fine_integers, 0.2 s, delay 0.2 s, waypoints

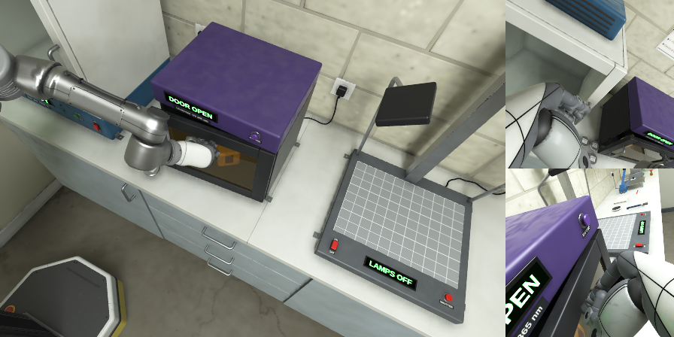R 671 -512 303, 75 20 -63, 14 -98 -14, 0, tips 23 48 87, 18 53 135, 7 47 80, -11 43 71. L 471 28 608, 12 -85 -51, -88 -33 35, 104, tips 9 10 133, 25 -112 135, 6 -113 135, -11 -113 131. Camera 222 -808 1021, 51 17 -84, 44 -89 9
67051,-51203,30273,-26744,-1007,-12480,0,2251,4782,8681,1833,5314,13474,671,4700,8041,-1067,4307,7093,47125,2841,60763,19267,-10757,7518,10370,877,991,13309,2491,-11247,13484,649,-11253,13532,-1138,-11321,13130

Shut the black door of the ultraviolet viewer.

69878,-50826,30422,-26735,-934,-12575,0,2245,4791,8635,1861,4955,13416,653,4652,8089,-1064,4299,7093,46996,2799,60719,19262,-10772,7531,10370,877,991,13309,2492,-11247,13484,649,-11253,13532,-1138,-11321,13130
